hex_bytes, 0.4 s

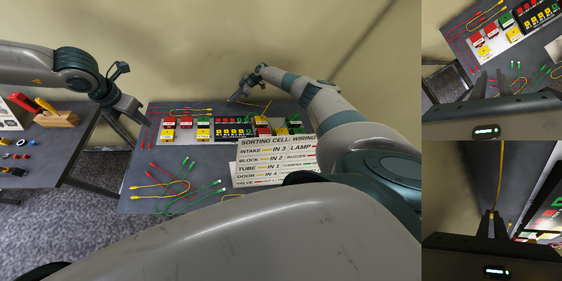R 135 661 722, -55 83 8, -15 0 -99, 13. L -261 431 344, 9 97 23, 93 0 -38, 28. Base. Head -19 58. Camera 1523, 0 85 52, 100 0 0

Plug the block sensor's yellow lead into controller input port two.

6488A6540755AD1688FFF7FC7F87FF800800800C81800800800800800
